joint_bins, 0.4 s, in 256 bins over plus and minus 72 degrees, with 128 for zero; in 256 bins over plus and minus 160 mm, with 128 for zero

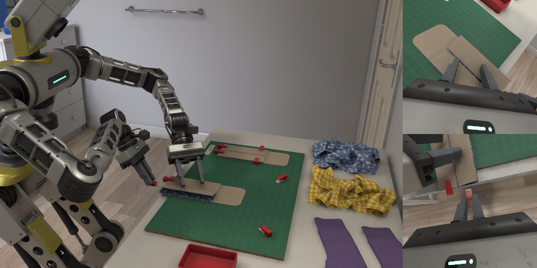R joints 57 16 -87 119 -152 107 99, 373 -14 35, 51 -7 -85, -13 -99 1, 12. L joints 67 35 -90 95 -111 28 0, 506 -6 37, 36 -68 -63, -89 -46 0, 49. Torso joints 330. Base. Camera 715 -1020 638, -16 90 -39, 98 18 0

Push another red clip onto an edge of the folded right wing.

130 129 125 126 129 125 130 1 126 127 127 124 129 125 125 113 128 128 128 128
